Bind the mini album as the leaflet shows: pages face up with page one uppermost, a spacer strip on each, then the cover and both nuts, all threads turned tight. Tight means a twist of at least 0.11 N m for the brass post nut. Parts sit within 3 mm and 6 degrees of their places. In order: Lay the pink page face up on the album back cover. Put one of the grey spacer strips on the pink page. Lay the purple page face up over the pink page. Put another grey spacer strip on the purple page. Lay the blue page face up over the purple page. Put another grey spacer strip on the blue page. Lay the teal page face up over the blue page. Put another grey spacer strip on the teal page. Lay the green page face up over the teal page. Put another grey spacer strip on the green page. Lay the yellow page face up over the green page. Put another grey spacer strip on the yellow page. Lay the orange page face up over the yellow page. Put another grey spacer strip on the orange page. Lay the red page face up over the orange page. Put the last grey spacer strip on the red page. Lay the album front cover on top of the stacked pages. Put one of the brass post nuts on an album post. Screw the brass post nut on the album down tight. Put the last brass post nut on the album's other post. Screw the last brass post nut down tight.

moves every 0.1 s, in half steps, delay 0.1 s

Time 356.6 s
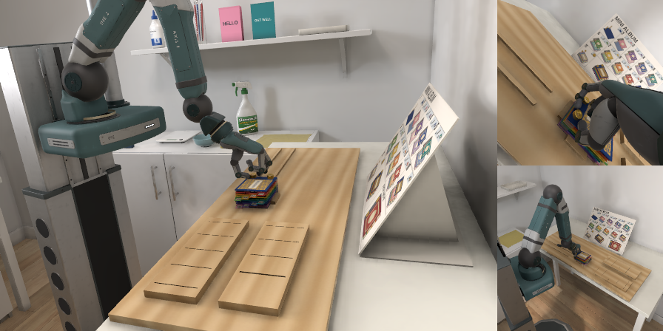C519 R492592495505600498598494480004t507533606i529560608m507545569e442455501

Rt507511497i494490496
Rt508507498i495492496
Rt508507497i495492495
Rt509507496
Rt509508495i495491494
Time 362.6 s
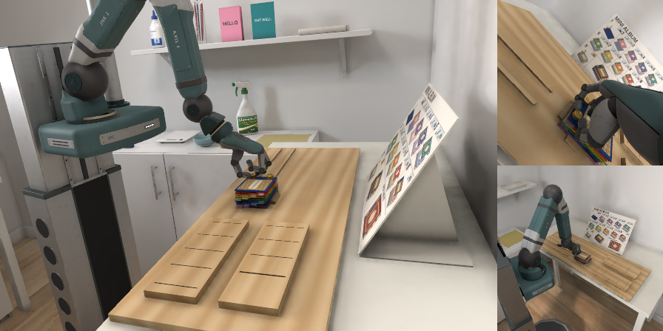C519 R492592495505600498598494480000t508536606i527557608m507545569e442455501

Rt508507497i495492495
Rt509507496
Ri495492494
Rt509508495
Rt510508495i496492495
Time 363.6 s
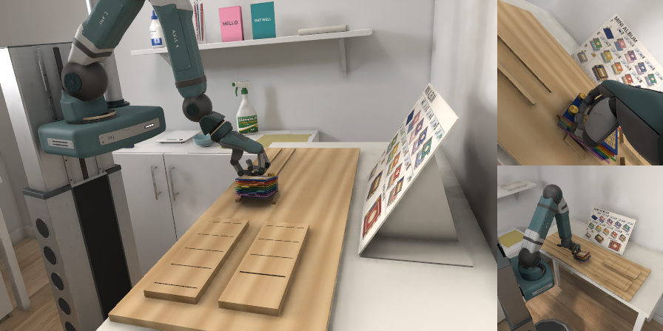C519 R491592494505600498598494480000t519539603i520554605m507545569e441455501

Rt500491503i498510502
Rt498494503i503505501
Rt493497502i508500500
Rt489499502i510497500
Rt491502500i508495499
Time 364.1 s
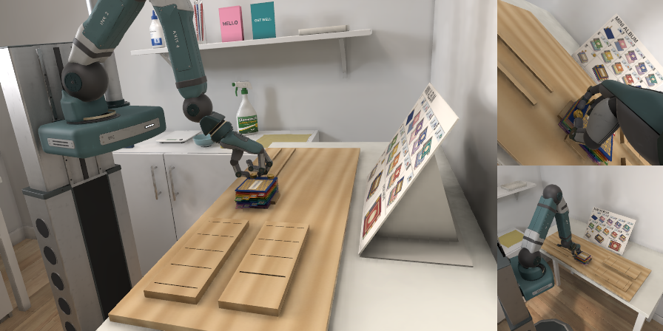C519 R492592495505600498598494480008t513531606i524564608m507545569e441455501

Rt496505499i502494499
Rt503509498i496491497
Rt507511497i494489496
Rt508508498
hold
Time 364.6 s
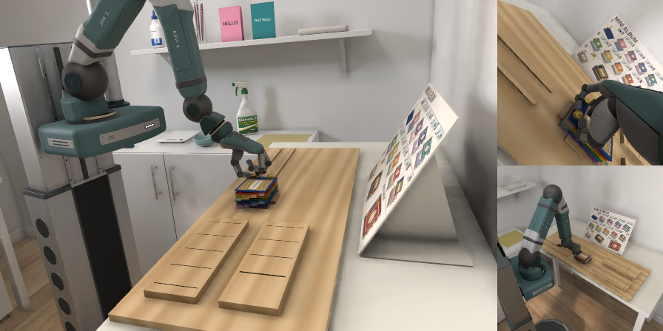C519 R492592495506600498598494480000t508536606i528557608m507545569e441455501

Rt508507496i494492495
Rt509507495
Rt510507495i494492494
Rt511508495
Rt511509495i496491494
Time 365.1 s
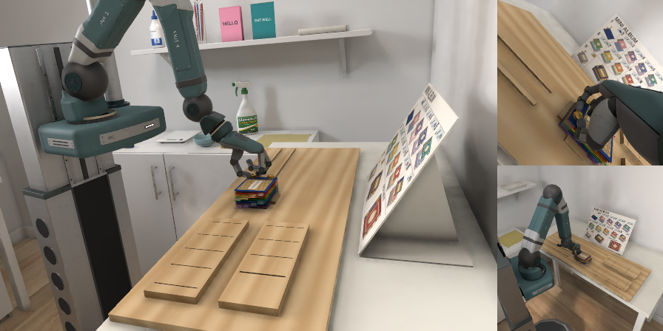C519 R492592495506600498598494481002t510535607i523560609m507545569e441455501

hold
hold
Rt506508495i501490495
Rt504504497i500496497
Rt504498499i499503499
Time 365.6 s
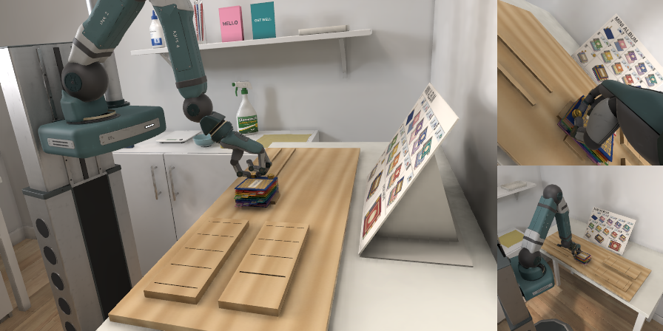C519 R492592494505600498598494480004t515534606i519560608m507545569e441455501

Rt504496500i499505500
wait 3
Rt499500500i501500500
Rt499500500i500500499m500500501
Rt499499500i500501500m500499504
Rm500499505
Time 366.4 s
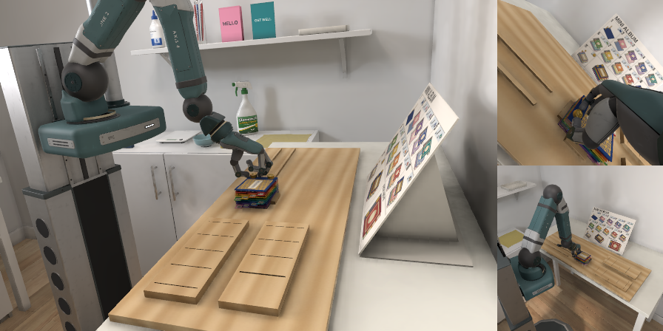C519 R492592495505600498598494480010t518529606i518565608m507545570e442455501

Rt499498500
R500500500496494500500
R500500500491488501500
R499498503487482501500
R499498503482478501500
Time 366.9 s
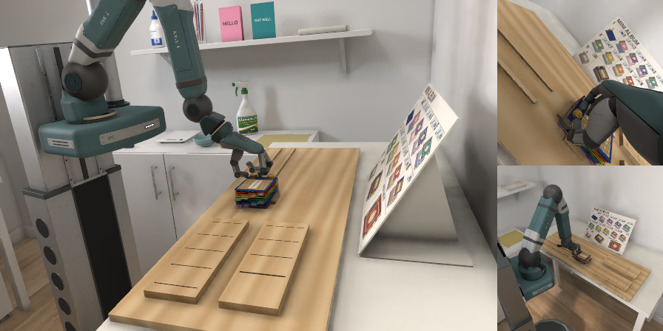C519 R492592494505600495599494484012t517527606i518566608m507544574e442455501

R499498503479474501500
R499500503479472501500
R502500503478474499500
R501500502478474499500
R499500503483480499500
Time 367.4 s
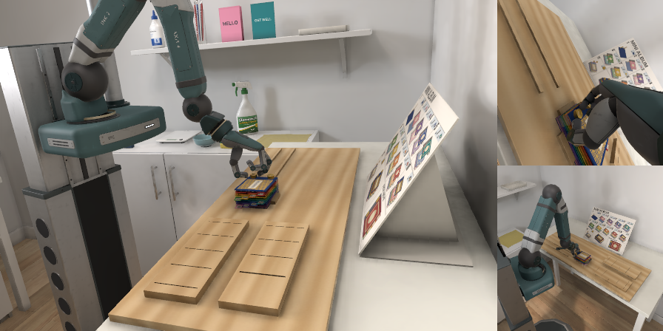C519 R492592494508597479599494508012t517527606i518566608m507544574e442455503

R499500503487486498500
R500500500492492498500
R500500500
R500500500500500500500
Rt500505500i500495500
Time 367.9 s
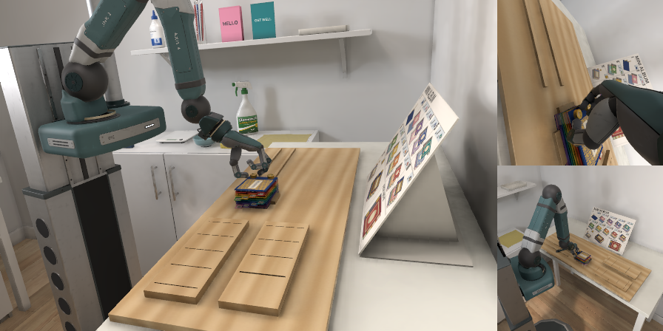C519 R492592494512595470598494520012t517527606i518566608m507544574e443456503

hold
Ri501495500
Ri500500499
Rt501502500
Rt501503498i501493497m500500499
Rt502510494i503485493m500500497
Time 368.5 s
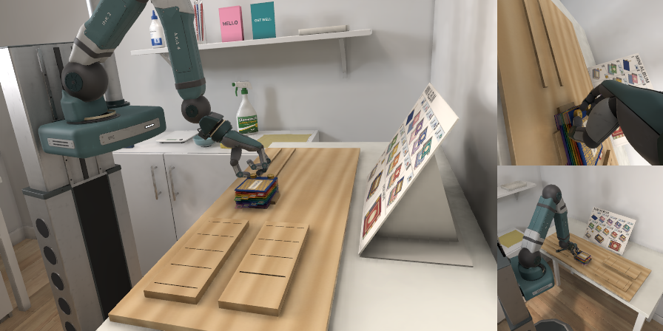C519 R492592494512595470598494520005t518533606i518563608m507544574e443456503

Rt502517490i504480489
Ri503482489m500500497
R498500501504506500500t501520489i503481489m500500497
R499502498510512501500m500500497
R499502498517520501500t502519488i503480488m500500497
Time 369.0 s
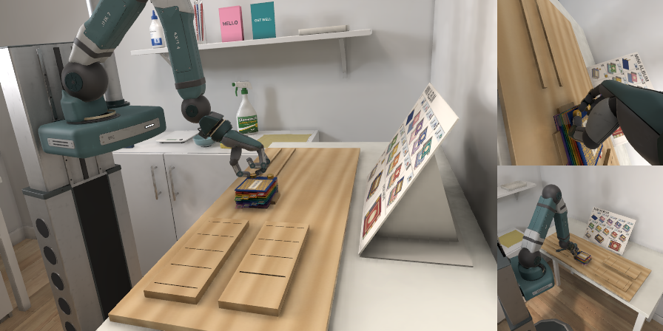C519 R492592494511595472598493517004t518533607i519560608m507544570e442456503

R499502498523526503500m500500497
R500502496524530502500
R498502497526530501500m500500497
R498502497525532499500
R497504495524532497500
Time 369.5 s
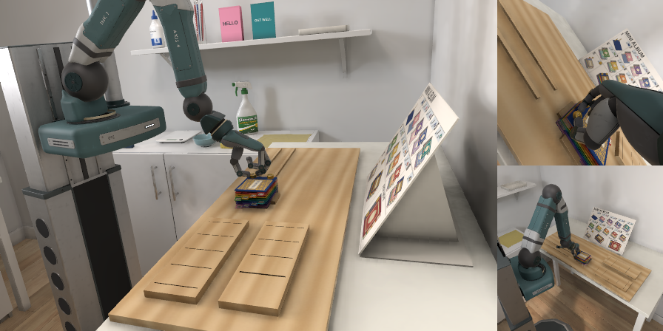C519 R492592495506599490600494492004t515533607i519560608m507544565e441455502

R497504495523532496500t506520487m500501498
R497504495525532495500
R497504495524532493500
R495504496524532493500
R495504496524532490500
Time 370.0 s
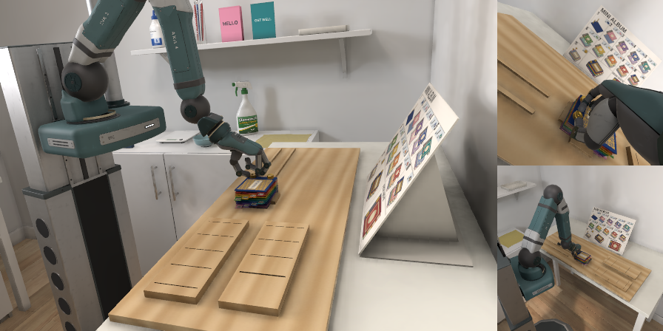C519 R492592495511599509593493464005t514533607i519560608m507545563e442455501

R495504496523530488500
R495506496520524490500
R495506496515518494500
R496504498509512495500
hold
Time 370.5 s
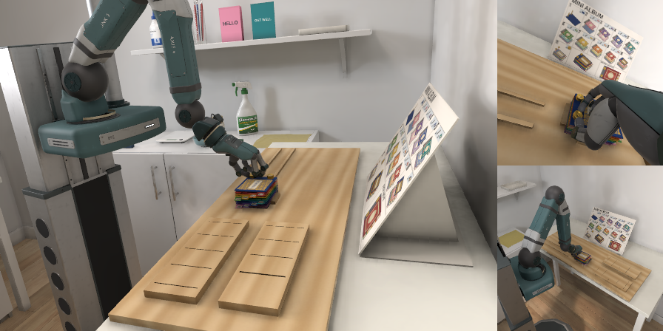C519 R492592495521595522583494445004t514533607i519560608m507545563e443457499

R499504498
hold
R500500500500500500500t508519487
hold
hold
hold
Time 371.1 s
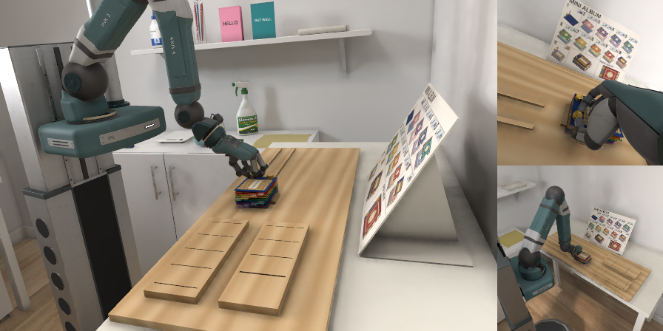C519 R492592495522595522583494444004t514533607i519560609m507545563e444457499

R500500500500500500500
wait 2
Rt509520487i503481488
hold
Rt505511495i501489495
Rt499500500i500499500
Rt500498500i500502500
Rt500495501i500504500
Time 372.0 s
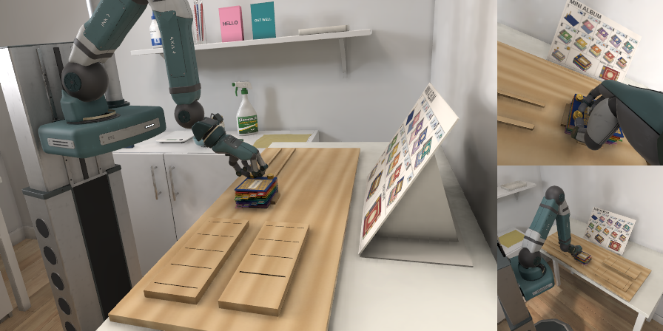C519 R492592495522595522583494444005t513533607i518560609m507545563e444457499

Rt501493501i500507500m500499503
Rt502496499i499506499m500499507
Rt503499499i499502499m500498507
Rm499500506
Rt502501500m499500505
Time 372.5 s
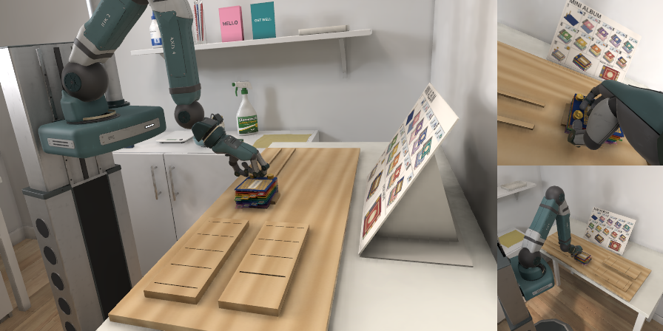C519 R492592495522595522583494444013t516527607i518567608m507543570e444457499

hold
Rm500500502
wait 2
R499502498495494503500
R499504498490488506500
R502502499485480509500
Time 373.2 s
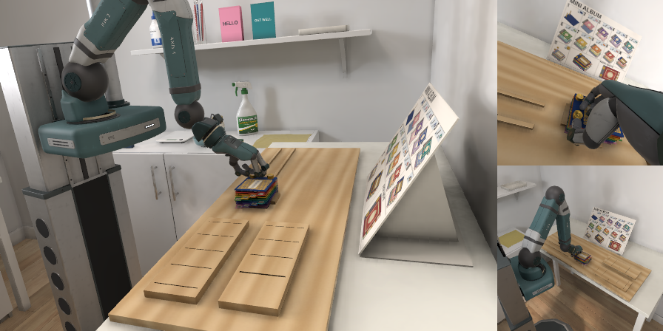C519 R491592495521595521584494445012t517528607i517567608m506543574e444457499

R502500499481474511500
R503498501478472511500
R501498502477470509500
R501500502477470509500
R501500502476470507500
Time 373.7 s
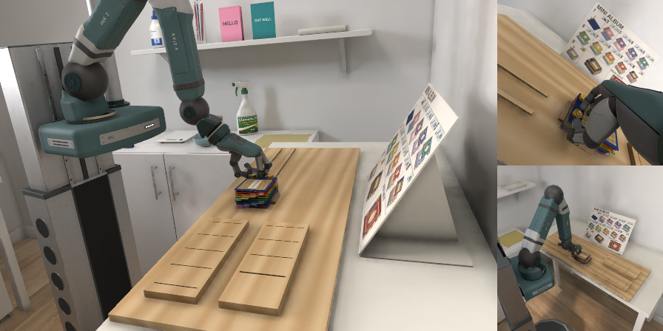C519 R491592495510599507594493466012t517528607i517567608m506543574e442456500

R501498502475468505500
R502498503477468504500
R502500503476470503500
R501500502477470500500
R499500503477470500500
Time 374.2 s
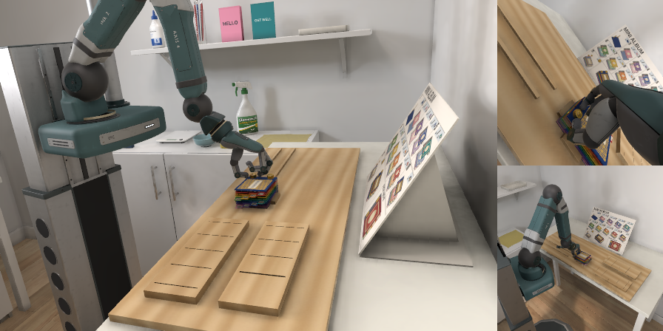C519 R492592494506599488600494495012t517528607i517566608m506543574e442455502

R499500503476472498500
R499500503480478498500
R501500502487484498500
R501500502493492500500
hold
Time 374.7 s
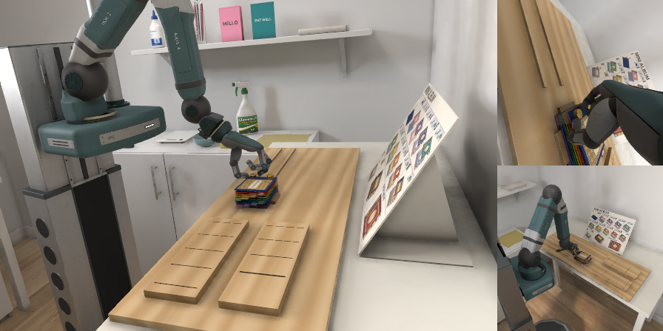C519 R492592494511595471598494518012t517528607i517566608m506543574e443456503

hold
Rt500504500i500495500
hold
Ri501495500
Rt501502500i501495500
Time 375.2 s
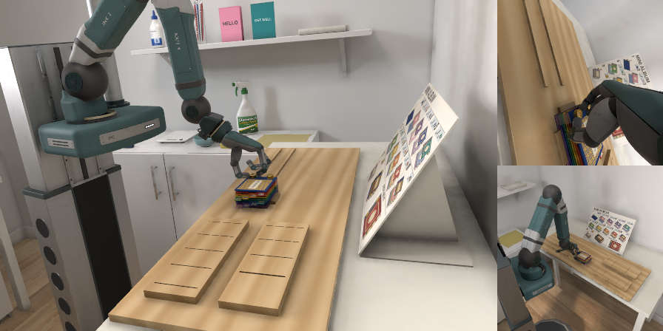C519 R492592494512595471598494520006t517532607i518562608m506543574e443456503

Rt500498499i500499499
Rt501505497i501493496m500500499
Rt501513493i502487492m500500497
Rt502518490i503483489
Rm500500497
R499500498504506500500t503519490i504481489m500500497
R497500499512512500500t501519490m500500497
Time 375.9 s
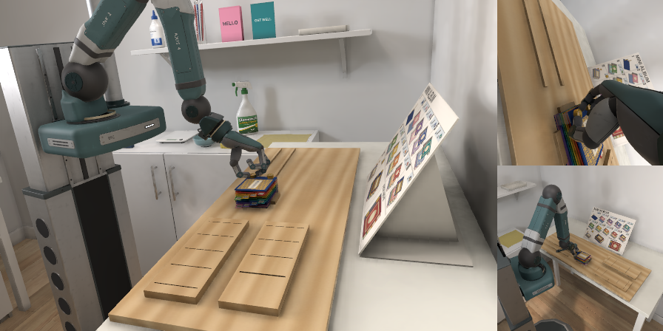C519 R492592494512595471598494520004t519533606i520561607m506543571e443456503

R500500500517520501500m500500497
R501502497523526503500t503519489m500500497
R500502496524530502500
R500502496525532499500m500500497
R498502497525532499500
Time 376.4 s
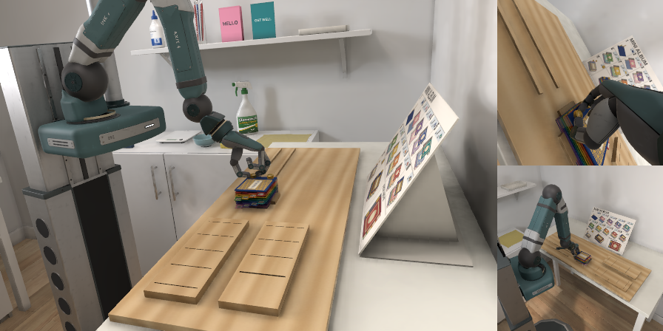C519 R492592495506599484600494500004t515533607i518560608m506543566e442455502

R498502497524532497500
R497502495523532496500t506519488m500501499
R497502495524532493500
R495502496524532493500
R495502496524530493500
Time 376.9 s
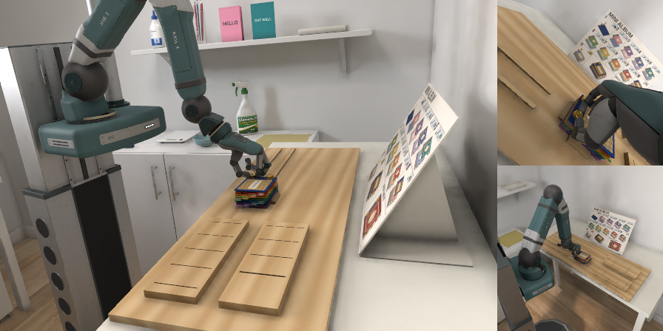C519 R492592495509599506595494468004t513533606i518560608m506544563e442456501

R495502496523530491500
R496502498522528489500
R496502498517524490500
R499502498514518492500t509518489m500501499
R499502498
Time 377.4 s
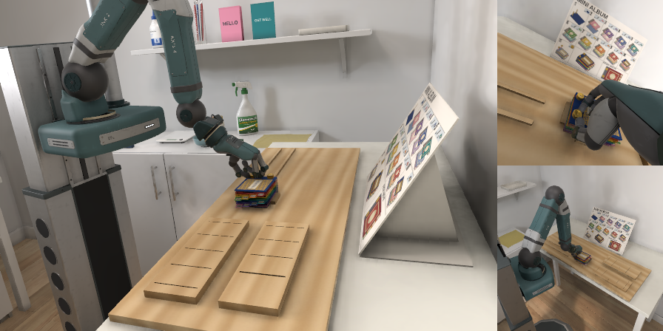C519 R491592495519596520585494447003t513534606i518560608m506544563e443457499

hold
hold
R500500500
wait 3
Rt508517491i503484490
Rt503507497i501493497
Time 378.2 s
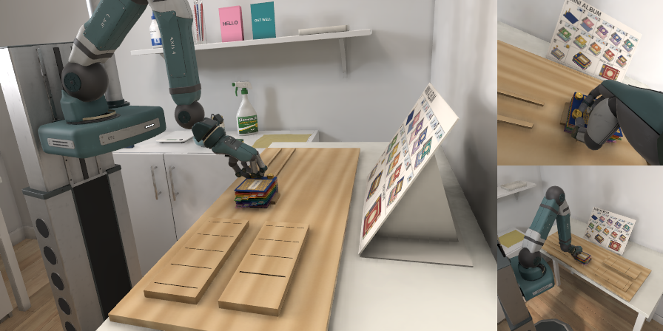C519 R491592495521595522583495444004t513534606i518560608m506545562e444457499

Rt500499500i499500500
Rt499497501i499503500
Rt500494501i500505500
Rt501493500i499506499m500499504
Rt503494500m500498507
